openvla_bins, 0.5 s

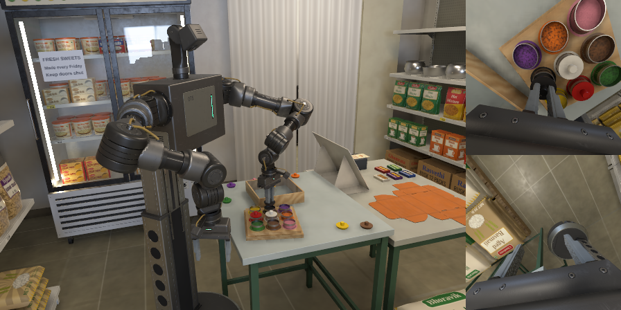R -59 304 1031, 5 95 32, -99 1 14, 80. L 167 202 1566, 5 95 31, -70 26 -66, 15. Camera 786, -5 -95 -31

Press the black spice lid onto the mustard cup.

128 128 128 128 128 128 186 128 136 131 128 128 128 0
